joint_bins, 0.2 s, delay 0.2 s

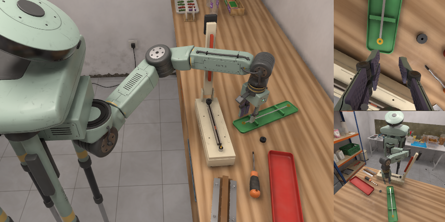R joints -56 108 85 81 -102 -99 -58, 781 152 104, 1 9 -100, 52 -85 -8, 33. Torso joints 602. Base. Camera 443 -657 889, 2 73 -68, 100 -4 -1

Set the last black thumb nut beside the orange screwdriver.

101 140 124 153 125 130 65 71 128 128 128 128
